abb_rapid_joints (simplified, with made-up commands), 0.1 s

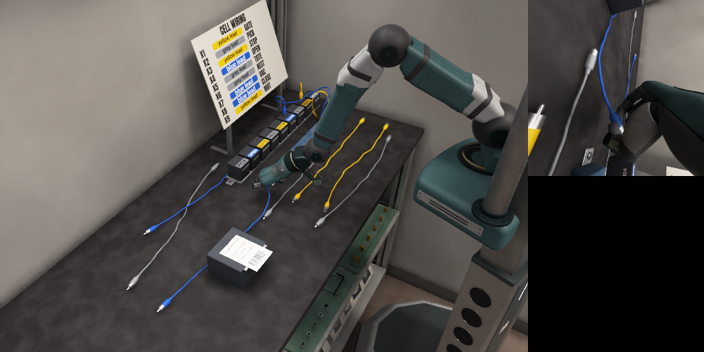R joints -37 52 110 -33 -53, 548 347 37, 60 -14 -79, 24 97 0, 1, tips 18 34 106, 19 57 107, 6 44 65. Torso joints 730. Base. Camera -352 1096 1027, 59 -50 -63, -64 -77 0
MoveAbsJ [-37.0,51.8,109.9,-32.9,-52.5], v10, fine, tool0;
g_MoveTo 1.1;
Set_thumb [18.2,34.4,105.6];
Set_index [18.6,56.8,107.1];
Set_middle [6.5,44.2,64.6];
Set_torso [730.2];
Set_base [0.0,0.0,0.0];

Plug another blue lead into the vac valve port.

MoveAbsJ [-37.0,50.5,110.3,-31.9,-52.5], v80, fine, tool0;
g_MoveTo 0.0;
Set_thumb [20.1,51.0,96.7];
Set_index [22.3,41.6,97.6];
Set_middle [6.4,45.0,63.0];
